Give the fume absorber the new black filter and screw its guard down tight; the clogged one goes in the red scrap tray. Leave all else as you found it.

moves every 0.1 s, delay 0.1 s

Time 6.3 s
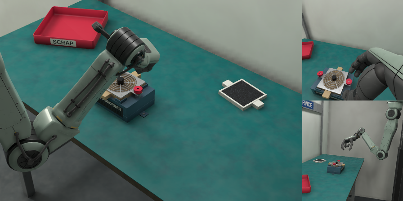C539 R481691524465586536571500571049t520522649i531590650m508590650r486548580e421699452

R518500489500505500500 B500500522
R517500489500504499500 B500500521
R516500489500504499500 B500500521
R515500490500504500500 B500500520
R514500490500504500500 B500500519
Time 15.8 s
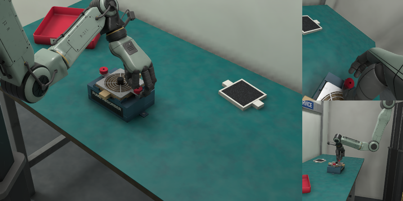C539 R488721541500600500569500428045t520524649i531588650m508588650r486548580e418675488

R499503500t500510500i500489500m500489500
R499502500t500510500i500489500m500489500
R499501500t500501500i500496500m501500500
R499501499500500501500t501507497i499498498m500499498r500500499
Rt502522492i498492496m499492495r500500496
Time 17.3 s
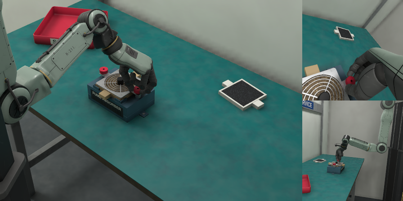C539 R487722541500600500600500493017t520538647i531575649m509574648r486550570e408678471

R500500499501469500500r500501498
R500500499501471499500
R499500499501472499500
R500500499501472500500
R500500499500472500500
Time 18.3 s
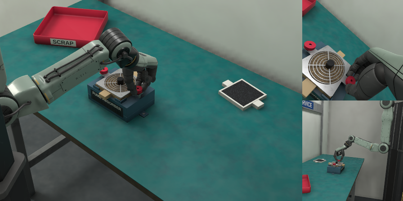C539 R487722540500600500553500585017t520539647i531575649m508574649r486551568e403678466

R499500499500467500500
R499501499500465501500
R500501500499462501500t504532487m499483492r500501500
R500501500499460501500
R500501499500459501500
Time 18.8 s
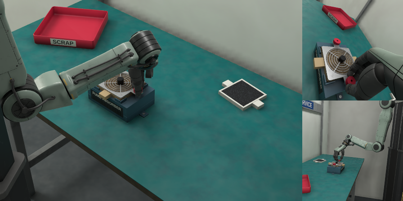C539 R488722541501600500489500599017t519539647i531575649m508575649r486552568e417677473

R500501499499459501500
R499501500499459501500
R499501500499463501500
R499500499499478501500
hold
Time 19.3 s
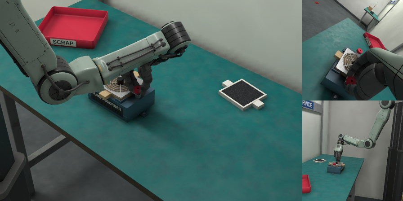C539 R488722541500600501426500568017t519538647i531575649m508574649r486552568e437672484

R499501499500499500500
hold
hold
R499500500499501500500t504523492i498488496m499488495
R499500501499502500500t501507498i499496499m500496499
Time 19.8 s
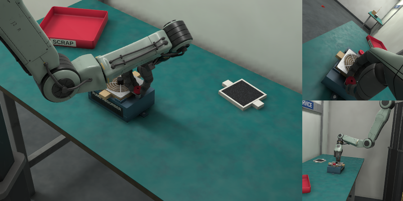C539 R488722541500600501424499565017t518538647i531574649m508574649r486552568e439671485

Rt500499500i500501500m500501500
hold
R500500500i500501500m500501500
R500500500500502500500t501500500i500501500m500501500
R500500500500508500500t501498500i500504500m500504500
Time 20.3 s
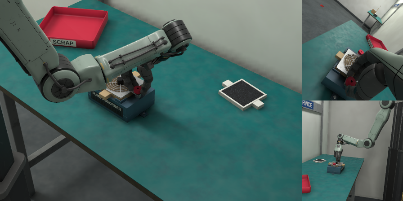C539 R488722541500600500425500567022t518535648i531576649m508576649r486552568e438671485

R500500500500515500500t501497500i500505500m500505500
R499500500500526499500t501497499
R499500500500537499500t500497500i500501500m500501500r500498504
R499500499500541500500t500498501i500500501m500500501r500499506
R499499499501541500500r500499506
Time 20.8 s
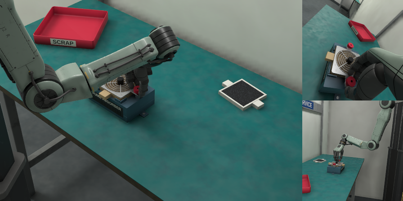C539 R488722541500600499464500593030t519532647i531581649m508581649r486551570e429675479

R500500500501541499500t501500501i500501501m500501501r500499507
R500500500500540499500i500501500m500501500
R499500500500537499500r500498505
R499499501500534499500
R500499501500531499500
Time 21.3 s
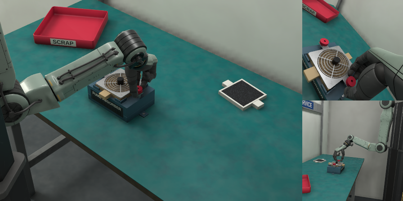C539 R487722541499600500529501596031t519531649i531581650m508581650r486549578e409678470

R500500500500529499500
R500500500500527499500
R500500501500526499500
R500500501500526499500
R499500500500527500500
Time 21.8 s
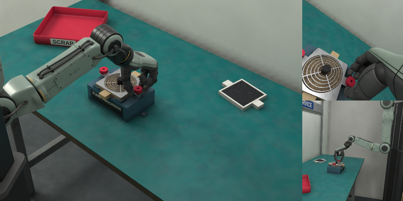C539 R487722541500600500578500562031t519531649i531582650m508581650r486548580e402678464

R499500500500527500500
R500500501500528500500
R500500501500529500500
R500500501500530500500
R500500501500533500500
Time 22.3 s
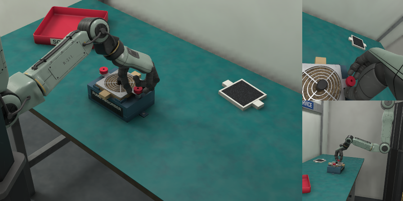C539 R487722541500600500598500519031t519531649i531582650m508581650r486548580e404678465

R500500501499536500500
R501500501499538501500
R501501502500540501500
R500501502500541501500
R500500501499539501500
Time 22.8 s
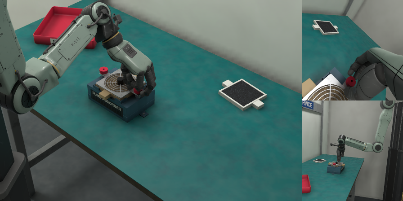C539 R487722541501600501584500445031t519531649i531582650m508582650r486548580e413677479

R500499500499524501500
hold
R500500499500501501500
hold
Rt500502500i500497500m500498500
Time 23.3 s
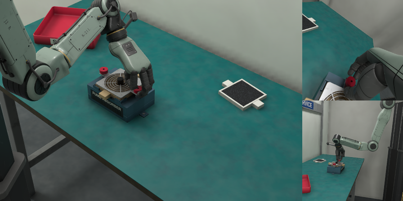C539 R487722541500600500564500423031t519531649i531582650m508582650r486548580e419675489

R500501501500499501500t500505500i500494500m500495500
R500501501500497501500t500505500i500494500
R500500500500493500500t500505500i500494500m500495500
R499499499500487500500t500500499i500498500m500499500
R499500499500475500500t501509497i499495498m500496498r500500499
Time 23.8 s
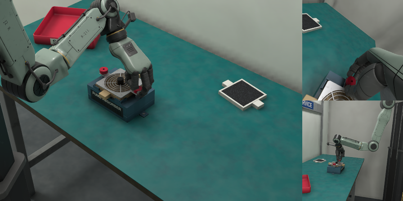C539 R487722541500600500570500429021t520536649i531576651m508577650r486548580e419675488

R499500500500464500500t502520493i498489496m499491496r500500497
R499500500501460500500t503529490i497485494m499487494r500500496
R500499499501460499500t503533487i497482493m499485493
R500499499501462499500i497482493r500500497
R500499499501465499500r500500497
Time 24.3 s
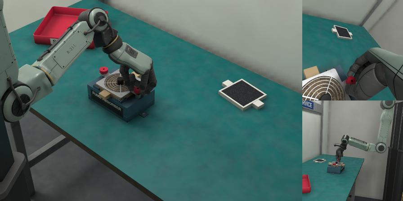C539 R487722541499600499599501488017t520539648i531575650m508575649r486548576e409678472

R500499499501467499500t503530488i498482494m500486494r500500497
R500499500501470500500t502528489i498483494m500487495r500501497
R500499500501472500500t502527490i498484495m500488495r500501497
R500499500501472499500t502524491i497486495m499489495r500501497
R500499500501473499500t502522492i497487496m499490496r500501497
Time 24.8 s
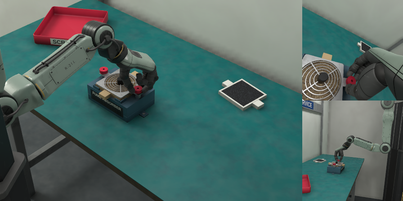C539 R487722541499600500589501545017t519539648i532574650m508575649r486549571e402678464

R501499500500473500500t502520493i497488496
R501499500500473500500t502519494i498489497m500491497r500501498
R501499500500472500500r500502499
R501499500500472500500m500492497
R501500500500470500500t502519494i498489496
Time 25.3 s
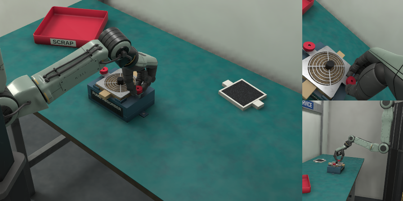C539 R487722541500600500554500584018t519538648i531574650m508575649r486551568e403678466

R500500500500468500500
R500500500500465501500t501518495i498490497m500493497
R501500500500462501500
R501500500500460501500t501519494i498489497
R500500500499458501500
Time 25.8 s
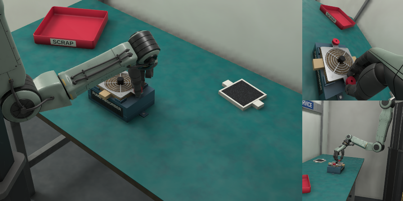C539 R487722541500600501500499600018t520537648i531574650m508575649r486552568e416677473

R500500501499458500500
R501500501499458500500t501517494i499490496
R501500501499461501500
R500500501499476501500
R500500501499491501500t501519494i498489497m500492497
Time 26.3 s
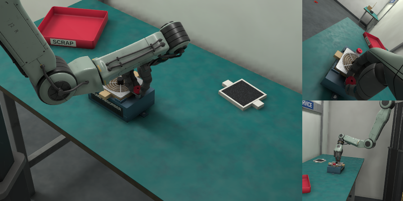C539 R488722541500600501427500568018t520538648i532574650m508575649r486552568e437672483

Rt501524492i497487496m500490496
Rt502526491i497486495
Rt501520494i498489497m500492497
R500500500499501500500t500507498i500496499m500497499
Rt500499500i500501500m500501500
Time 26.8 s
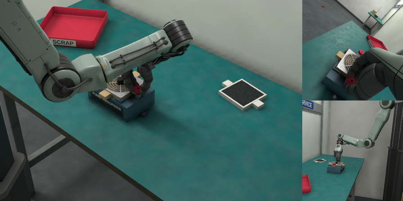C539 R488722541500600500425499566018t520538648i531574650m508575649r486552568e439671485

R499500500500501500500i500501500
R499500500500503500500t500499500i500501500m500501500
R500500500500508500500i500501500m500501500
R500500500500515500500t500498500i500503500m500503500
R499500500500526500500t500496500i500505500m500504500
